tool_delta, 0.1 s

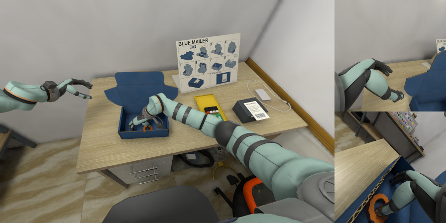R -120 604 341, 0 100 0, -100 0 -9, 70, tips 13 -2 104, 18 81 105, 4 81 105. L -322 410 411, 71 67 22, 29 -1 -96, 55, tips 13 -6 105, 18 -73 105, 4 -73 105. Base. Head -12 47. Camera 620, 2 80 60, 100 -2 0

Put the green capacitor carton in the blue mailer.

R500500497500500500501t500500500i500500500m500500500 L500500500500500500501t500500500i500499500m500499500 B500500500
